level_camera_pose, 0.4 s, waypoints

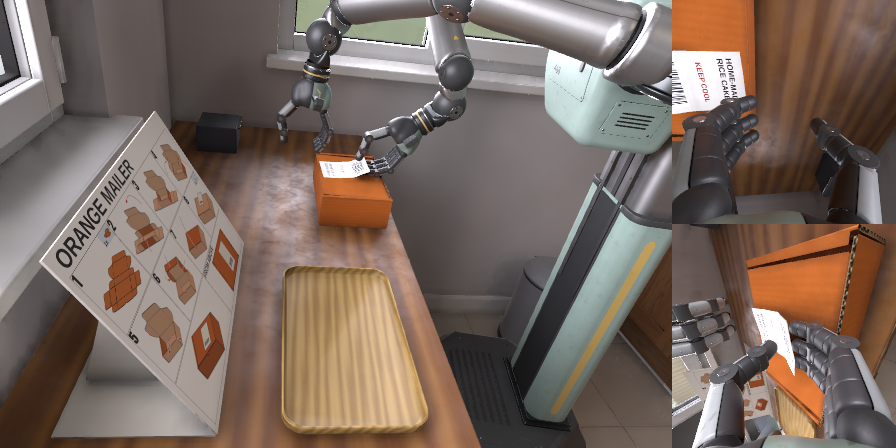R 124 433 1017, -74 66 -8, 66 75 8, 15, tips 0 -17 145, 23 15 146, 0 16 147, -23 17 147. L -34 399 1020, -12 99 -1, -98 -12 -13, 60, tips 0 40 145, 23 -38 147, 0 -38 146, -23 -38 147. Base. Camera 1336, 6 52 85, 99 -12 0
R531608504426566492566575508015t500500500i500500500m500500500r500500500 L492600505488599499402488487060t500500500i500500500m500500500r500500500 B500500500

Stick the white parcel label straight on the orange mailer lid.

R531608504426566493566575507015i500500499 L493601503488599500402488487061i500501499
